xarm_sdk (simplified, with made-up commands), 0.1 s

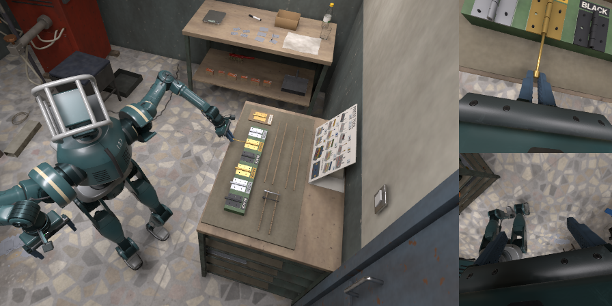R 256 -328 350, 0 0 -100, 0 -100 0, 110. L 300 618 51, 52 22 -82, 37 -93 -1, 10. Base. Camera 888 -288 1317, -33 51 -79, 80 60 5
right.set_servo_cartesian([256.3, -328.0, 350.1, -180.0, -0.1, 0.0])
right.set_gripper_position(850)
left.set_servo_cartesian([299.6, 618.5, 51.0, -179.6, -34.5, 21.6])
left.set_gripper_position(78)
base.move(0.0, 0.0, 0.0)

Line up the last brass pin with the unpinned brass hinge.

right.set_servo_cartesian([257.0, -327.7, 350.1, -180.0, 0.0, 0.0])
left.set_servo_cartesian([307.1, 620.0, 52.0, -179.6, -34.6, 21.5])
left.set_gripper_position(0)
base.move(0.1, 0.0, 0.0)
